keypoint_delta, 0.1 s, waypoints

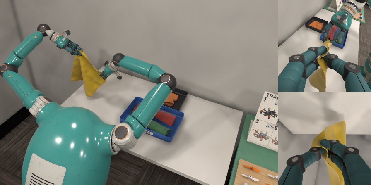R -165 955 1309, -41 79 46, -56 18 -81, 0, tips 0 -5 145, 12 0 145, -12 2 148. L -307 834 1349, 84 53 -15, -10 -12 -99, 0, tips 0 2 145, 12 -4 147, -12 -3 147. Base. Camera 1163, 3 64 77, 100 -5 0

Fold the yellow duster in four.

R473475492525516492526517491t500526484i500482490m500479488 L468516502505488492506488491t500474483i500523487m500520488 B500499500
